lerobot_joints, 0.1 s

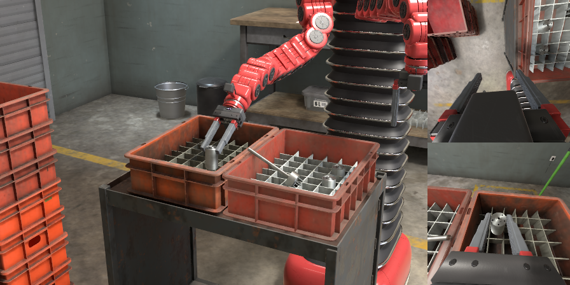R joints -40 11 30 13 -142 13 11, 832 -181 933, 86 -1 -52, -1 -100 0, 35. L joints -37 33 33 2 -10 -35 -32, 646 301 1017, 0 0 -100, 0 -100 0, 80. Torso joints 718. Camera 2069 532 1493, -81 -46 -36, -49 87 -2
{"right_j1.pos": -40.0, "right_j2.pos": 10.9, "right_j3.pos": 29.8, "right_j4.pos": 12.6, "right_j5.pos": -142.2, "right_j6.pos": 13.2, "right_j7.pos": 10.8, "right_grip.pos": 43, "left_j1.pos": -36.8, "left_j2.pos": 33.4, "left_j3.pos": 33.3, "left_j4.pos": 2.5, "left_j5.pos": -9.7, "left_j6.pos": -34.6, "left_j7.pos": -31.8, "left_grip.pos": 100, "t1.pos": 718.0}

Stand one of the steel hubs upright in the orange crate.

{"right_j1.pos": -39.8, "right_j2.pos": 11.0, "right_j3.pos": 29.6, "right_j4.pos": 12.5, "right_j5.pos": -142.0, "right_j6.pos": 13.3, "right_j7.pos": 10.2, "right_grip.pos": 25, "left_j1.pos": -36.9, "left_j2.pos": 33.4, "left_j3.pos": 33.3, "left_j4.pos": 2.5, "left_j5.pos": -9.7, "left_j6.pos": -34.6, "left_j7.pos": -31.8, "left_grip.pos": 100, "t1.pos": 718.2}
